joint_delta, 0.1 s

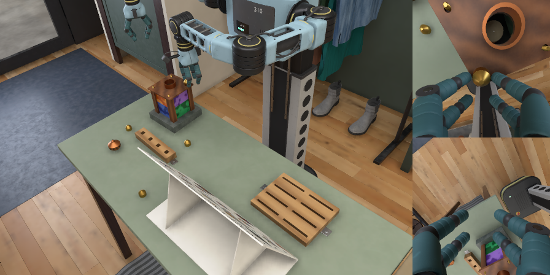R joints 89 97 -70 120 -80 106 55, 343 -415 250, 0 0 -100, -87 50 0, 34, tips 18 -25 132, 19 26 131, -19 25 131, -19 -25 131. L joints 92 -2 -89 94 -87 91 -15, 339 -106 165, -2 1 -100, -36 -93 0, 26, tips 18 21 131, 19 -21 131, -19 -20 131, -19 20 131. Torso joints 725. Base. Camera 988 817 895, -44 -59 -67, -75 66 -10

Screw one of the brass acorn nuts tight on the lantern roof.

R500500500500500501500499i500500500m500500500r500500500 L503480497479502490898501i500501500m500499501r500501501 B500500500
